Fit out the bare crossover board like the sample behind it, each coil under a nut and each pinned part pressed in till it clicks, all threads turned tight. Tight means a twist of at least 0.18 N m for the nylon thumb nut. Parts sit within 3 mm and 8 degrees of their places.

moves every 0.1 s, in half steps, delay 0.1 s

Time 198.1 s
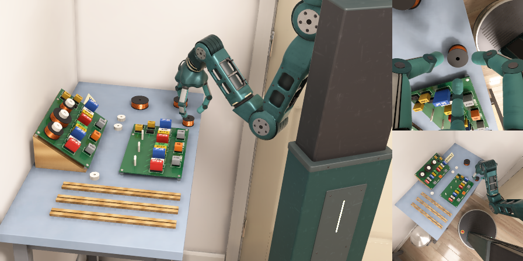C531 R512722648500600500558500419048t500468653i528516652m472516652e567704604

R502502500
R502518500
R500534500
R500538500
R500534500
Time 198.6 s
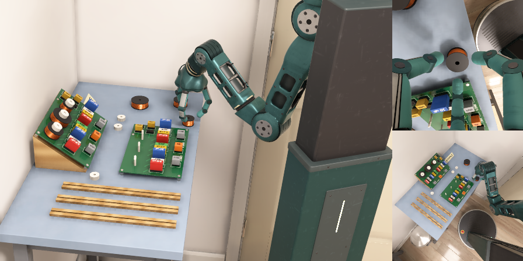C531 R512727648500600500558500419048t500468653i528516652m472516652e569704603

R500522500
hold
hold
Rt500503500i498499500m502499500
Rt500509500i493496500m507496500
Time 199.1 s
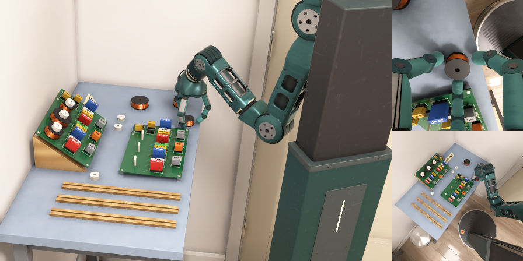C531 R512731648500600500558500419048t500468653i528516652m472516652e571705602

Rt500503500i498499500m502499500
Rt500506498i492495497m508495497
Rt500513495i484491493m516491493
Rt500519492i476486488m524486488
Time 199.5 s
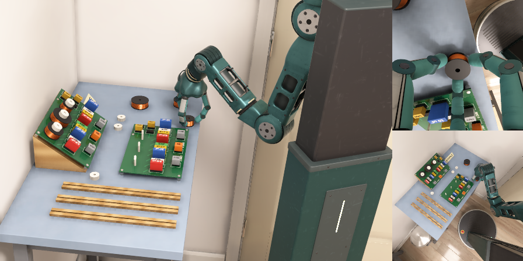C531 R512731648500600500558500419034t500475652i522513651m478513651e571705602

Rt500518492i478487488
hold
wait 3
R500498500
R500494500
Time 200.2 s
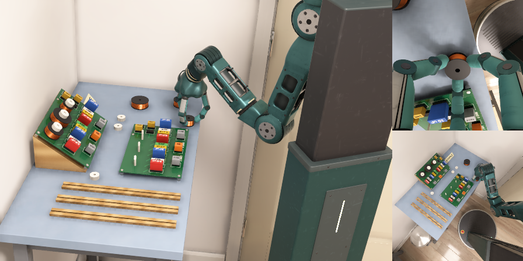C531 R512731648500600500558500419031t500476651i520512651m479512651e571705602

R500480500
R500462498
R497440496
R490426492500498500500
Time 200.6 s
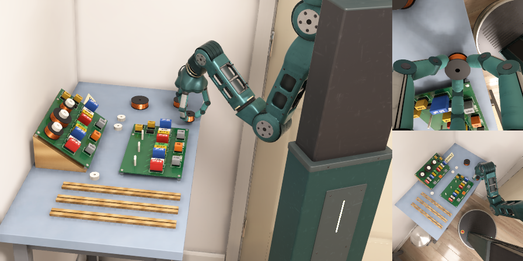C531 R512725648500600500558500419031t500476651i520512651m479512651e569704603

R466446468500486500500
R438476442500472498500
R425494426500464498500
R421498423500464500500
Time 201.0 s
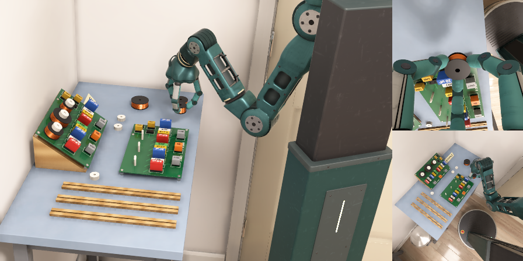C531 R503716640500600500569500427031t500476651i520512651m479512651e561702605

R421500423498464500500
R423500425498464500500
R430500432498468502500
R441502444500474502500
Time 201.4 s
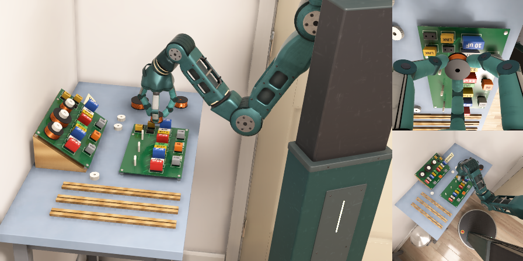C531 R486716623501600500586500449031t500476651i520512651m479512651e552699602

R462508462500482502500
R480514481498490502500
R495512493
hold
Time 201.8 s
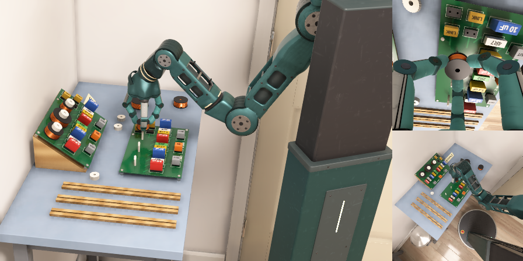C531 R478718616500600500591500459031t500476651i520512651m479512651e548698599

hold
hold
R500500502
R500502502
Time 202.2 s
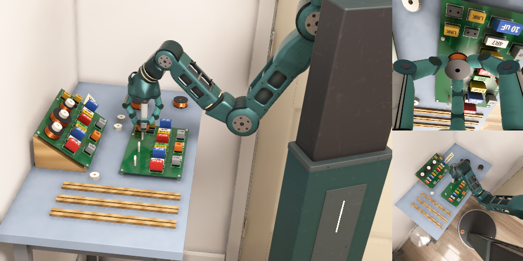C531 R479718616499600500591500459031t500476651i520512651m479512651e549698599

R500506502
R500510502
R500514500
R500516500
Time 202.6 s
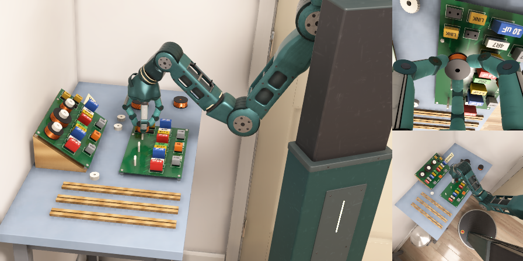C531 R479720617499600500591500459031t500476651i520512651m479512651e549698599

R500512502
R500508502
R498506500
R498504498
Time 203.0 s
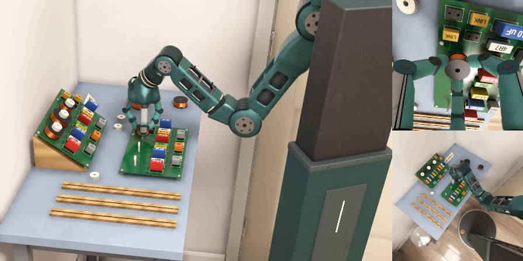C531 R479723617499600500591500459031t500476651i520512651m479512651e550699599

R500502498
R502504498
hold
R504500501
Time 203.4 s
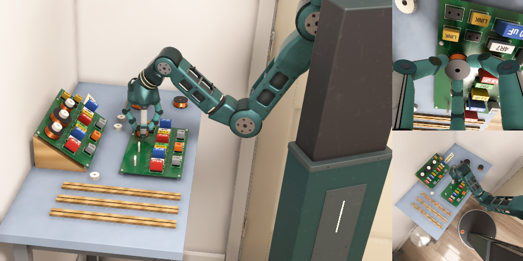C531 R479723616500600500591500459031t500476651i520512651m479512651e551699599

R502500502
R500502500
hold
hold
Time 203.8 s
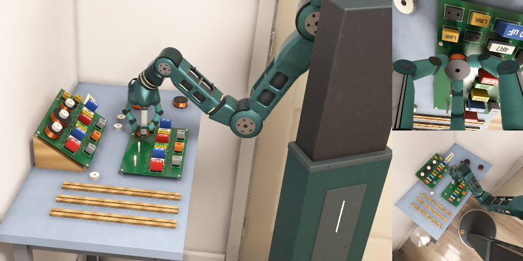C531 R479724616499600500591500459031t500476651i520512651m479512651e551699599

hold
R500506500
R500514500
R500516500
R500514500
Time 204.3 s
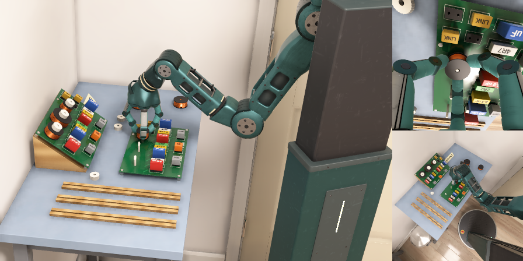C531 R479726616500600500591500459031t500476651i520512651m479512651e552700599

R500510500
hold
R500502500
hold
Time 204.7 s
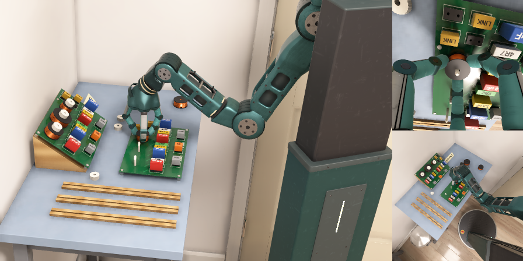C531 R478728616499600500591500459031t500476651i520512651m479512651e553700598

hold
Rt500513494i484490492m517490491
Rt500505498i494497498m506496498
Rt500499500i501500500m499500500
Rt500499500
Rt500498500i501501500m499501500
Rt500498500i502501500m498501500
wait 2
Rt500498500i501501500m499501500
Ri502501501
R500498500t500498501m498501501
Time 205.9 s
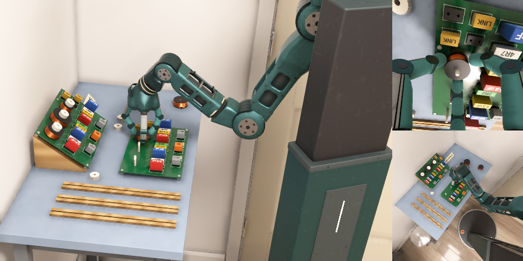C531 R479728616499600500591500459040t500471652i524514652m475514652e553700598

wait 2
R500498502
R500494502
R500480500
R500466502t500498500i503501500m498501500
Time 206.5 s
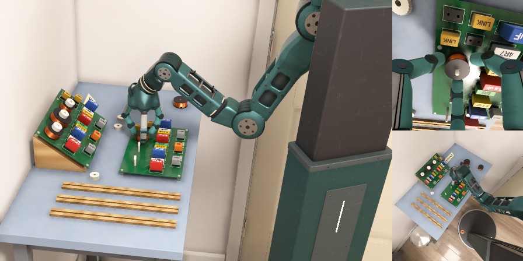C531 R479727617499600500591500459043t500470653i525515652m474515652e552700599

R500452512503502506500t500492500i507504500m493504500
R499446529505506513500t500488500i511506500m490506500
R495464560506510521500m491505500
R490488589507516525500
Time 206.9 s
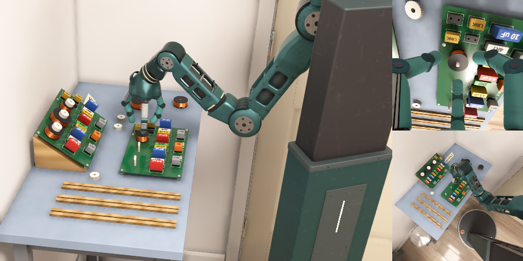C531 R478718620495600502590506457056t500463653i531518652m469518653e550699600

R490500601508520523500
R489502604508520519500
R486502602506518511500
R484500603502518502500
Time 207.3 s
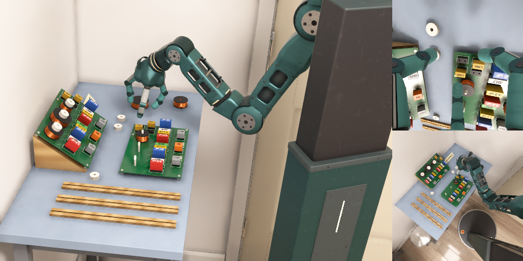C531 R476716640479597509581522446068t500458653i536521652m463521653e554700605

R485500605497520492500
R484502601493518485500
R486512588487516476500
R488520569482512471500
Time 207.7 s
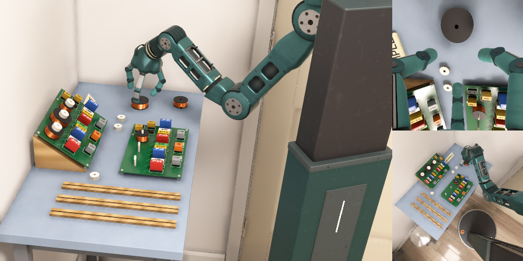C531 R473716663485598509574518435068t500458653i537521652m463521653e545693616

R493524540486508480500
R498526513494502491500
R502518500500500498500
hold
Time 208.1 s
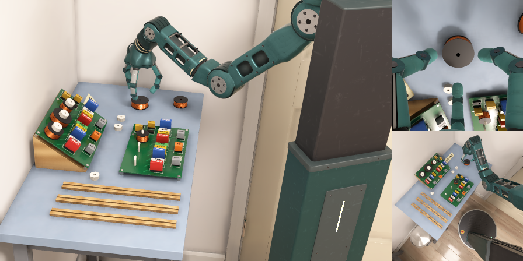C531 R472722672500600499571500430068t500458653i537521652m463521653e537684625

hold
hold
R501518504
R501534508
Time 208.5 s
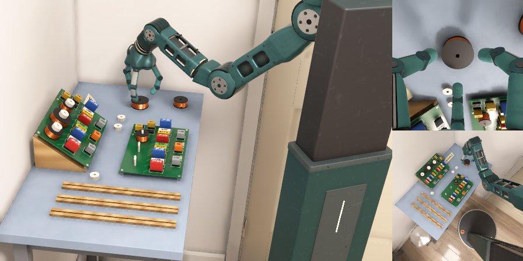C531 R472722672500600500571500430068t500458653i537521652m463521653e537684625

R503540506
R502536502
R502522500
hold
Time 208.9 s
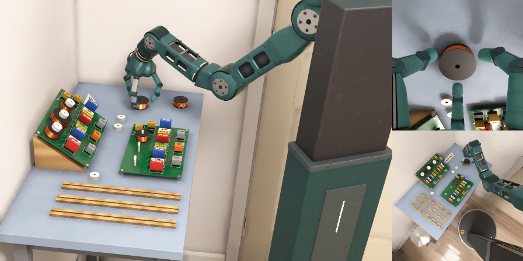C531 R472730673500600500572500430068t500458653i537521652m463521653e538685624

hold
Rt500503500i498499500m503499500
Rt500509500i493496500m507496500
Rt500502499i497499499m503499499
Rt500509498i489494497m511494497
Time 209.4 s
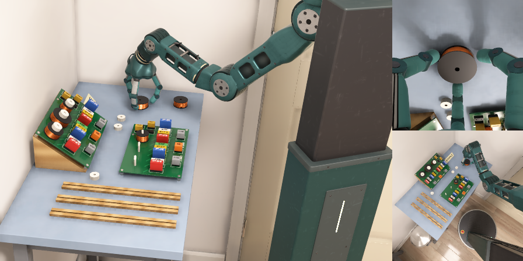C531 R472731673500600500571500430059t500463653i533519652m467519653e539686624

Rt500501500i497498500m503498500
Rt500499501i501500501m503498501
Rt500506499i493496499m507496499
Rt500514495i483490494m516491494
R498502502t500521492i475486489m523487489
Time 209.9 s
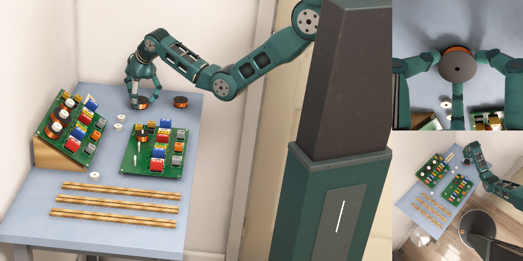C531 R472731673500600500571500430054t500464653i531518652m471517652e539686624

hold
R500500500
Rt500518494
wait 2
R500496500
R500486500
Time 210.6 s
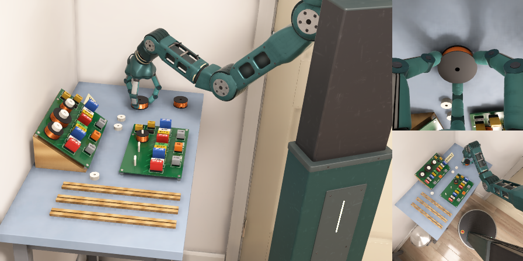C531 R472731673500600500571500430051t500466652i529517652m472516652e539685624

R500478500
R500482500
R500490500
hold
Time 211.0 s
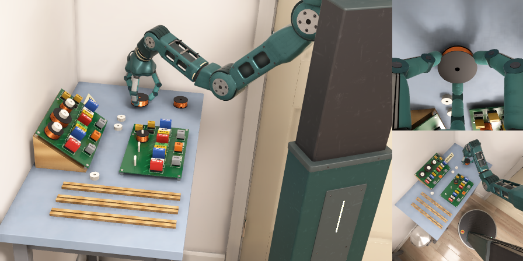C531 R472728673500600500571500430051t500466652i529517652m472516652e538685624

hold
hold
R502492500e500492500
R502480500e500480500
R500466500e498466500
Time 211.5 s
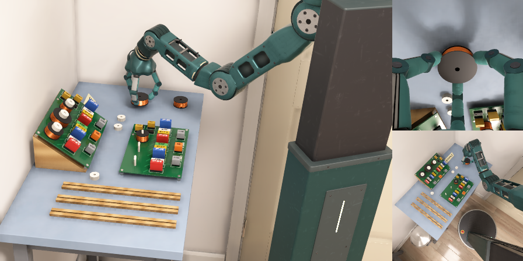C531 R472727673500600500571500430051t500466652i529517652m472516652e538684625

R500454500e498458500
R500444500e498454500
R502444500e498454500
R500452500e498456500
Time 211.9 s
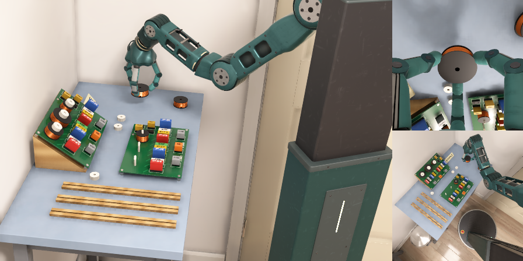C531 R472718673500600500571500430051t500466652i529517652m472516652e538676625

R500458500e498458500
R500458500e500458500
R502456500e500458500
R502456500e500458500
